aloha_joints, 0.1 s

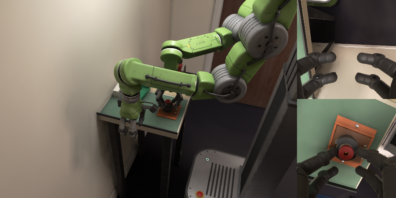R joints -46 -5 36 60 144 110 -12, 366 95 59, 0 0 -100, -92 -38 0, 31, tips 18 -24 147, 18 24 147, -18 24 146, -18 -23 146. L joints 20 4 5 96 132 132 24, 435 325 100, 0 0 -100, -4 100 0, 31, tips 18 23 131, 18 -23 131, -18 -22 130, -18 23 130. Torso joints 835. Base. Camera 168 885 761, 27 -72 -64, -94 -34 0
[0.344, 0.064, 0.082, 1.681, 2.298, 2.302, 0.421, 0.24, 0.018, 0.023, 0.131, 0.018, -0.023, 0.131, -0.018, -0.022, 0.130, -0.018, 0.023, 0.130, -0.801, -0.088, 0.624, 1.042, 2.516, 1.923, -0.211, 0.25, 0.018, -0.024, 0.147, 0.018, 0.024, 0.147, -0.018, 0.024, 0.146, -0.018, -0.023, 0.146, 0.835, 0.000, 0.000, 0.000]

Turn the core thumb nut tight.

[0.344, 0.065, 0.082, 1.680, 2.299, 2.301, 0.421, 0.24, 0.018, 0.023, 0.131, 0.018, -0.024, 0.131, -0.018, -0.022, 0.130, -0.018, 0.022, 0.130, -0.805, -0.145, 0.685, 1.035, 2.518, 1.916, -0.745, 0.25, 0.018, -0.024, 0.147, 0.018, 0.024, 0.146, -0.018, 0.024, 0.146, -0.018, -0.023, 0.146, 0.835, 0.000, 0.000, 0.000]
